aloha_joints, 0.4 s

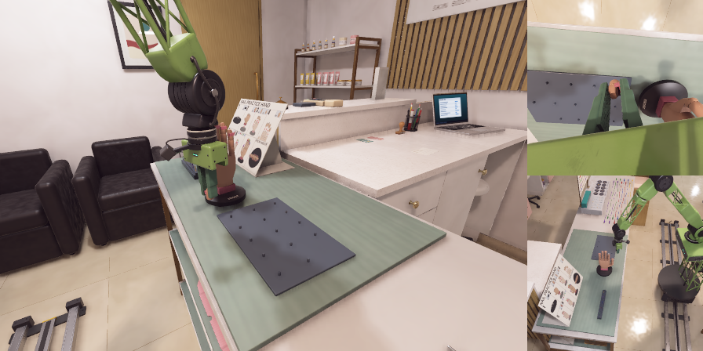R joints -11 38 113 0 29 5, 773 142 100, 0 0 -100, -11 99 0, 17. Torso joints 690. Base. Camera 525 -340 362, 61 70 -37, 74 -67 -3
[-0.198, 0.670, 1.970, -0.004, 0.502, 0.089, 0.16, 0.690, 0.000, 0.000, 0.000]

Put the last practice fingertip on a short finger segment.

[-0.237, 0.639, 1.938, -0.007, 0.565, -0.483, 0.00, 0.690, 0.000, 0.000, 0.000]
